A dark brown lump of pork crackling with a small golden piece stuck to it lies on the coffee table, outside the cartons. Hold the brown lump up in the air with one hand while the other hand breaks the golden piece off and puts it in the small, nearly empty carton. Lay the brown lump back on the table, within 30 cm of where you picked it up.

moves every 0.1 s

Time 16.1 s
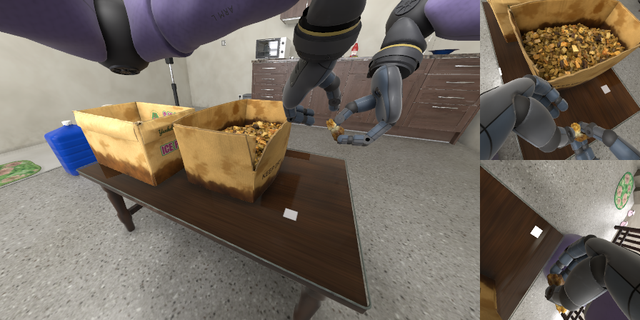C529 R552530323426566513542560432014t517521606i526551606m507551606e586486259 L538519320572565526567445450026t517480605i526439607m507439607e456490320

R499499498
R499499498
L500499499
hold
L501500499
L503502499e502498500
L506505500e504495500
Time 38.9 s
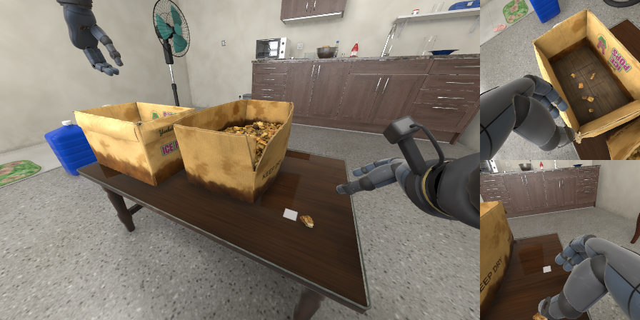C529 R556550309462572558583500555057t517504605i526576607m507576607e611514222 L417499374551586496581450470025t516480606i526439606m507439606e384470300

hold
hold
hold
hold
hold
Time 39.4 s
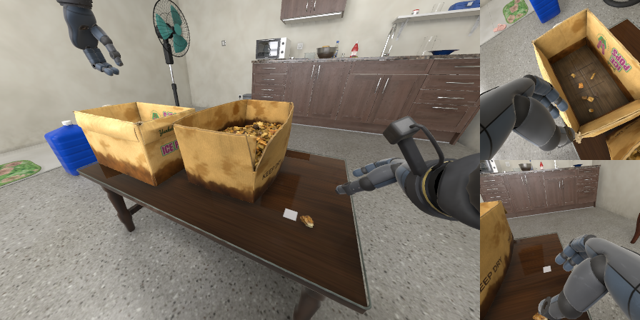C529 R556550309462572558583500555057t517504605i526576607m507576607e611514222 L417499374551586496581450470025t516480606i526439606m507439606e384470300

done
